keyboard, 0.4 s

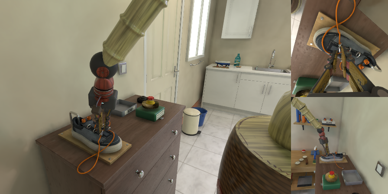R -171 331 569, -17 93 31, -99 -17 -4, 12. Base. Camera 440, 0 33 94, 100 -1 0

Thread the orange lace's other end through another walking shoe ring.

> a3 f9 i1 e1
